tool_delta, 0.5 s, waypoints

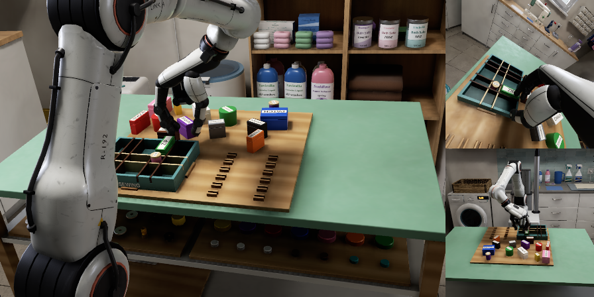R -131 467 989, -3 100 -3, -92 -2 40, 37, tips 21 37 176, 34 95 178, 9 96 177, -14 57 90, -31 56 79. Base. Camera 559, -4 47 88, 100 8 0

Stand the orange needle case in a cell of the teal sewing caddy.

R418353508500494532501t500500500i500500500m500500500r500500503l501500506 B500500500
